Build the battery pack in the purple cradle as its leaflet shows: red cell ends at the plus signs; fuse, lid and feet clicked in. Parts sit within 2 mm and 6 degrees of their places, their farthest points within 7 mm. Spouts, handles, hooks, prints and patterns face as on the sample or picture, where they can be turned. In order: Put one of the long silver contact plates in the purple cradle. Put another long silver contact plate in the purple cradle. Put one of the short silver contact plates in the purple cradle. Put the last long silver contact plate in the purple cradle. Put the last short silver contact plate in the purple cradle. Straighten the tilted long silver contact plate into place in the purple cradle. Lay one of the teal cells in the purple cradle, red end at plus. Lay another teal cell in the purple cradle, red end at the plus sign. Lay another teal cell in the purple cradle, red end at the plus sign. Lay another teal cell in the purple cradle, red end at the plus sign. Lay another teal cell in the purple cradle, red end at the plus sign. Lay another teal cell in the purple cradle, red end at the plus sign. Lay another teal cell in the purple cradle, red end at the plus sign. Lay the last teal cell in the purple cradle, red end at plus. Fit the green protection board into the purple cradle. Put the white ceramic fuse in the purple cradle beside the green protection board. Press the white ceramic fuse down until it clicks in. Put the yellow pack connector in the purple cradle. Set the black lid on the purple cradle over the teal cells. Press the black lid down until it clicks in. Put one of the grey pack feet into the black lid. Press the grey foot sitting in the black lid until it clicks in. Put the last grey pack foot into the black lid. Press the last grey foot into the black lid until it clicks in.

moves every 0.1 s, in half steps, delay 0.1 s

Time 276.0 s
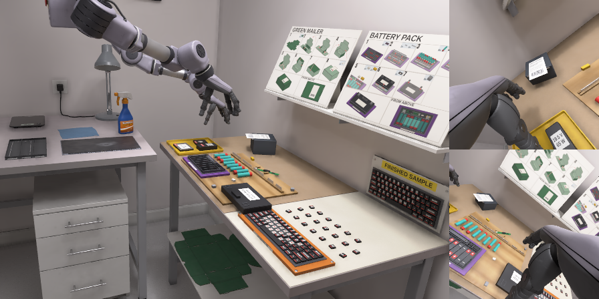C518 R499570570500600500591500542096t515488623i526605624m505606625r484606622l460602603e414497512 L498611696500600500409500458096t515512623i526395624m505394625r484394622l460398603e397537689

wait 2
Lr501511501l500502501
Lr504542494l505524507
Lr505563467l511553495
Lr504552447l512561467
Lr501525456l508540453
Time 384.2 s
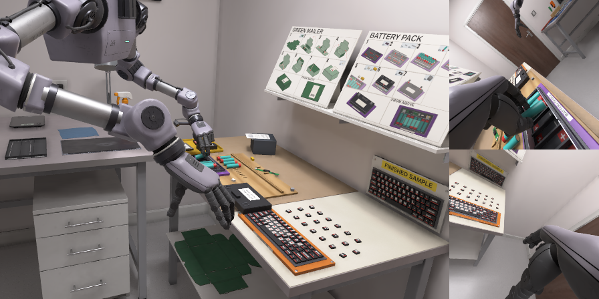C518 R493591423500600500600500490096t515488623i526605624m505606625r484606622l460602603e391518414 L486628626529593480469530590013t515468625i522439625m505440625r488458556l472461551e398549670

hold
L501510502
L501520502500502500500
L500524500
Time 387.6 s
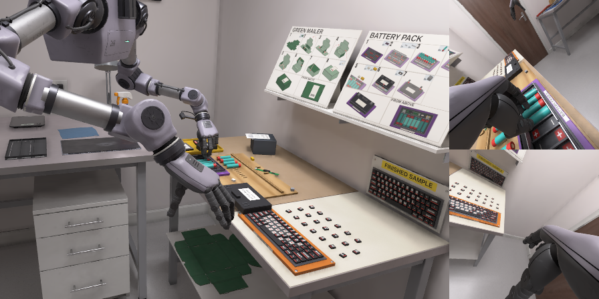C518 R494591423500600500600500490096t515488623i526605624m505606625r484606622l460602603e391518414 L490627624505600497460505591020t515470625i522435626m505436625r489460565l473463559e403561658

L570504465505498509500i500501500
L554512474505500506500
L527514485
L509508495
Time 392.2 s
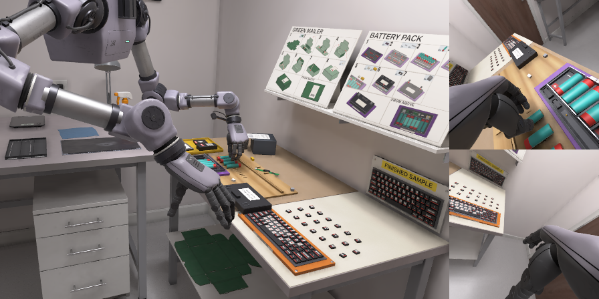C518 R494591423500600500600500490096t515488623i526605624m505606625r484606622l460602603e391518414 L519630625494599512462486591019t515470625i522436625m505436625r489460566l473463560e437572634

L507528502
L503510500502500499500
hold
hold
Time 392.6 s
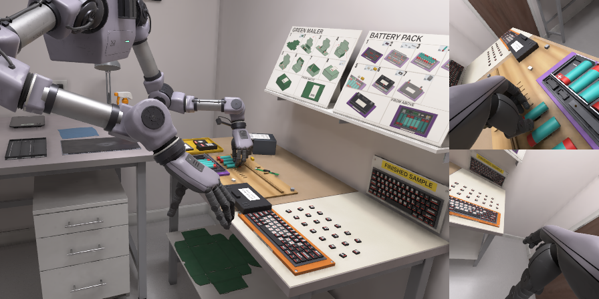C518 R494591423500600500600500490096t515488623i526605624m505606625r484606622l460602603e391518414 L521635626494599513462485591019t515470625i522436625m505436625r489460566l473463560e439572632

L498508501
L497514500
L499516498502498499500
L500514500
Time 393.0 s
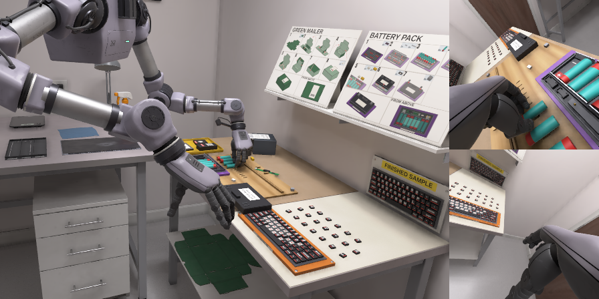C518 R494591423500600500600500490096t515488623i526605624m505606625r484606622l460602603e391518414 L521637626494599514462485591019t515470625i522436625m505436625r489460566l473463560e439572631

L500510500500500500500
hold
hold
hold
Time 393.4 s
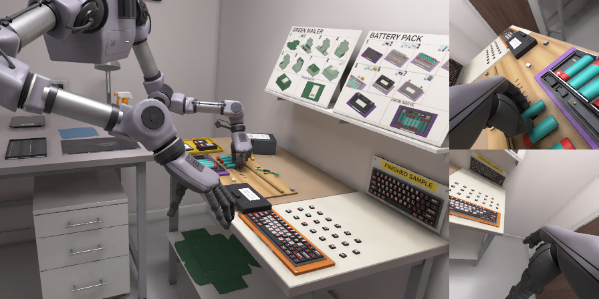C518 R494591423500600500600500490096t515488623i526605624m505606625r484606622l460602603e391518414 L521638626494599514462485591019t515470625i522436625m505436625r489460566l473463560e440572631

Lt500496500i500502500m500503500
Lt500494500i500504500m500505500
L500500500t500494500m500505500
Lt500499499i500505500m500501500
Lt500494498i500501500m500502499
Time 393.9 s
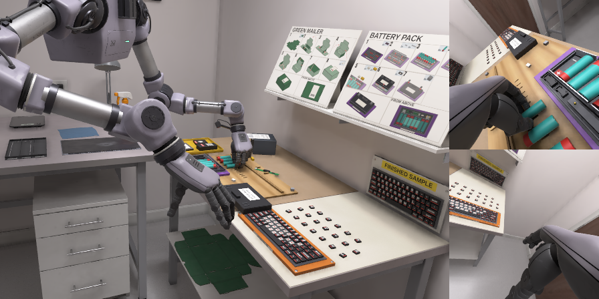C518 R494591423500600500600500490096t515488623i526605624m505606625r484606622l460602603e391518414 L521638626494599514462485591015t515468625i522438625m505439626r489460566l473463560e440572631

Lt501489497i500503499m500504498r500500498l500500498
Lt501485496i500504498m500506497r500500497
Ll500500497
Li500505498r500500497
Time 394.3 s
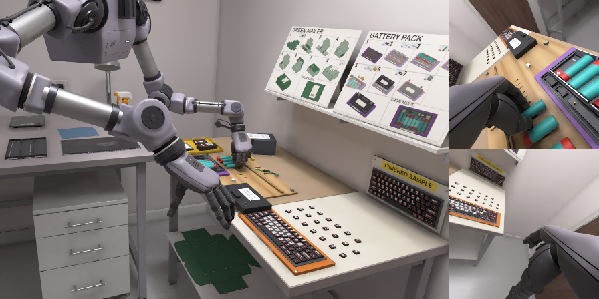C518 R494591423500600500600500490096t515488623i526605624m505606625r484606622l460602603e391518414 L521638626494599514462485591013t515467625i522438625m505439626r489460563l473463558e440572631

Lr500500497l500500498
L500494500l500500498
L500486500r500500497l500500498
L499474498
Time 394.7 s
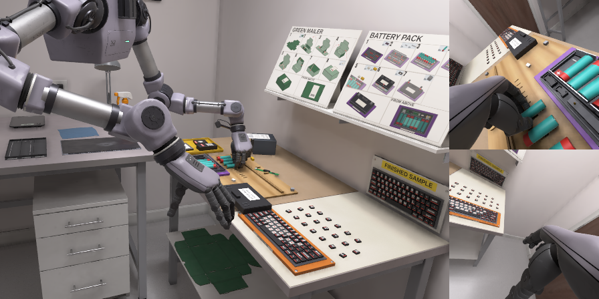C518 R494591423500600500600500490096t515488623i526605624m505606625r484606622l460602603e391518414 L521638626494599514462485591013t515467625i522438625m505439625r489460560l473463555e439572631

L496460495t502488496r500499497l500499498
L485454489500500497500
L470452476502500493500
L448464463502500490500r500499499l500499498
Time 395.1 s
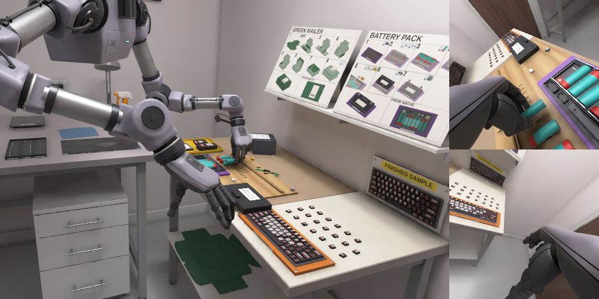C518 R494591423500600500600500490096t515488623i526605624m505606625r484606622l460602603e391518414 L519629624496599514461485591013t515466624i522438625m505439625r488459557l473462553e433573633

L434480448501500486500
L425492441503500485500
L423500439503500485500i500506498r500499499l500499499
L434506446501500486500
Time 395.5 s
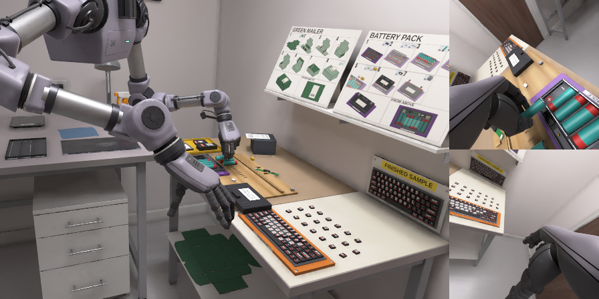C518 R493591423500600500600500490096t515488623i526605624m505606625r484606622l460602603e391518414 L505625613506598517460487591013t515466624i522438625m505439625r488458556l473461551e413577626

L451514460501502489500
L470516476
L488508489502500499500
hold
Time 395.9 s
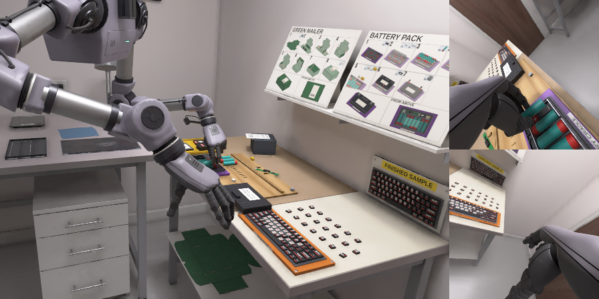C518 R493591423500600500600500490096t515488623i526605624m505606625r484606622l460602603e391518414 L496628606513598517460489591013t515466624i522438625m505439625r488457556l472460551e403577618

hold
L501500502
hold
L500502500
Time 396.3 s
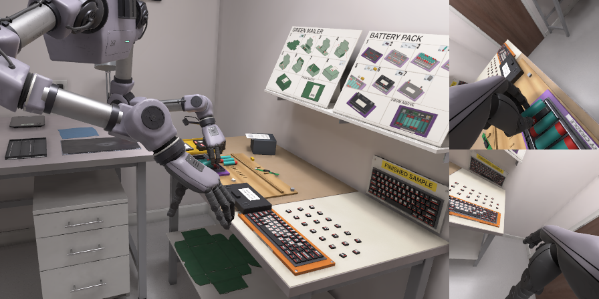C518 R494591423500600500600500490096t515488623i526605624m505606625r484606622l460602603e391518414 L496628606513598518460489591013t515466624i522438625m505439625r488457556l472460551e403577618

L500510503
L500520503497502500500
L500524503t500489496
L500522500500500500500
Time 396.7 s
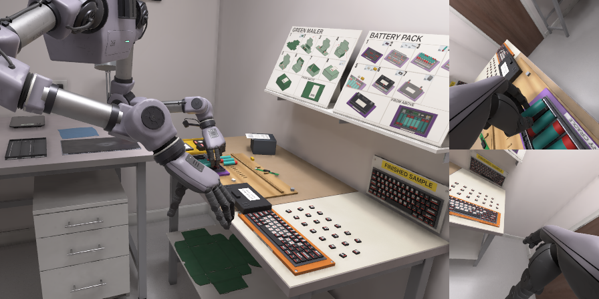C518 R494591423500600500600500490096t515488623i526605624m505606625r484606622l460602603e391518414 L496631606513598517460490591013t515467624i522438625m505439625r488457556l472460551e403577619

L499514498
hold
L496506501
hold
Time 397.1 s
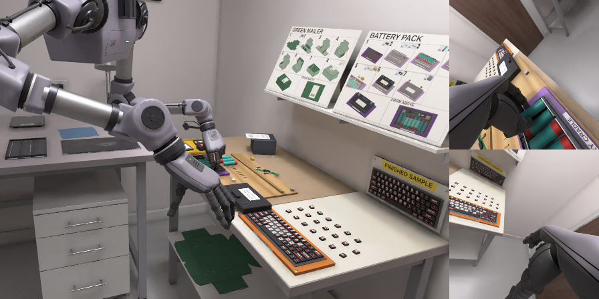C518 R494591423500600500600500490096t515488623i526605624m505606625r484606622l460602603e391518414 L496632606513598517460489591013t514466624i522438625m505438625r488457556l472460551e403577618

hold
Lt502490498
Lt501496499i500502499m500503499
Lt500501500i500499500m500499500
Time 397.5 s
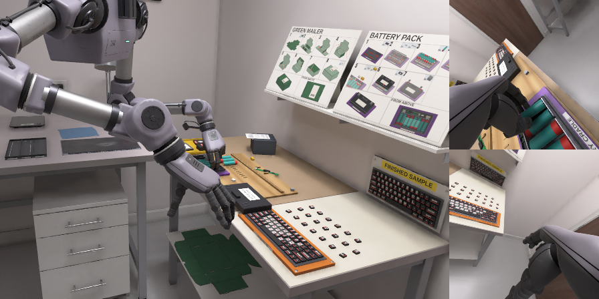C518 R494591423500600500600500490096t515488623i526605624m505606625r484606622l460602603e391518414 L496632606513598517460489591013t514466624i522438625m505438626r488457556l472460551e403577618

hold
Lt500501500
L497496500495500504500t500502500i500499500m500500499
L498486494491498508500
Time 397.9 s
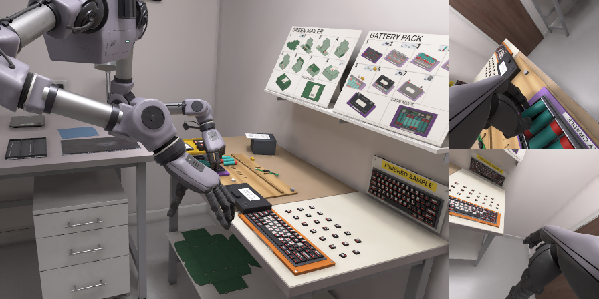C518 R494591423500600500600500490096t515488623i526605624m505606625r484606622l460602603e391518414 L496632605512598516460490591016t514467624i522436625m505436626r488457556l472460551e403577619

L504482483485498510500
L510488471482498513500t501501500i500501500m500499500r500502504l500501504
L508504475485498510500i500501500r500503506
L501518492492500506500t501501500r500502508l500501504
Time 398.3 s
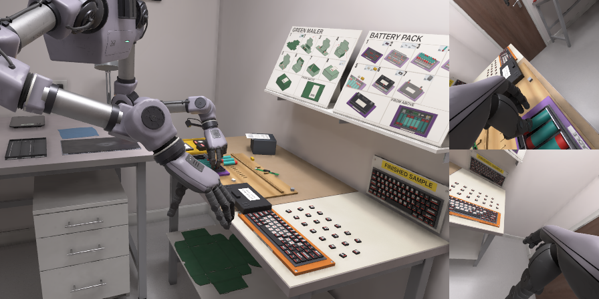C518 R494591423500600500600500490096t515488623i526605624m505606625r484606622l460602603e391518414 L497630601504600506459496591018t514469624i522436625m505436625r488459559l473461554e407578620

L494522502497500503500t501501501l500501505
L491520508t501502501r500500504
L493502511t501503502i500499500
L499482514500500503500t501506502
